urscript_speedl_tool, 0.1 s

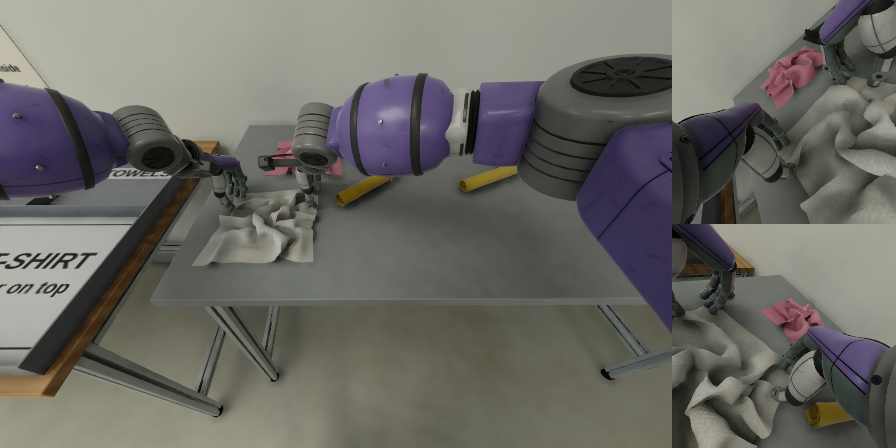R -64 354 436, -1 100 2, -21 -2 98, 28, tips 15 25 124, 21 68 125, 4 68 125, -13 69 122. L -231 355 427, 0 100 2, -22 2 -98, 28, tips 15 -25 124, 21 -68 125, 4 -68 125, -12 -69 122. Base. Head 0 46. Camera 1237, 0 72 70, 100 0 0

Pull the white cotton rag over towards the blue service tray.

speedl(in_tool([0.011, -0.008, 0.018, 0.00, 0.00, 0.00]), a=5) # right
rq_move(181) # right
set_thumb([0.000, 0.000, 0.000]) # right
set_index([0.000, 0.000, 0.000]) # right
set_middle([0.000, 0.000, 0.000]) # right
set_ring([0.000, 0.000, 0.000]) # right
speedl(in_tool([0.001, 0.001, 0.015, 0.00, 0.00, 0.00]), a=5) # left
rq_move(182) # left
set_thumb([0.000, 0.000, 0.000]) # left
set_index([0.000, 0.000, 0.000]) # left
set_middle([0.000, 0.000, 0.000]) # left
set_ring([0.000, 0.000, 0.000]) # left
set_base([0.000, 0.000, 0.00])
set_head([0.00, 0.00])
